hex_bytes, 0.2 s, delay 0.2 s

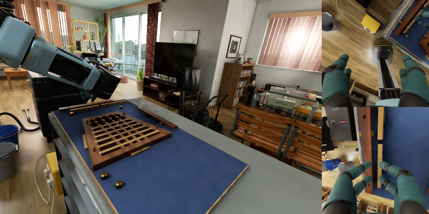R -377 295 825, -19 96 21, 65 29 -71, 15, tips 19 -16 131, 19 16 131, -19 16 131, -19 -16 131. L -646 65 742, 0 100 0, 97 0 -25, 112, tips 19 66 131, 19 -66 131, -19 -66 131, -19 66 131. Base. Camera 372, 3 35 94, 100 -8 0

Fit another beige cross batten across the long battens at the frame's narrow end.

8018318BE80D8147FBDCA800800800800800800800800800800800800800800800800800800000800800800800800800800800800800800800800800800
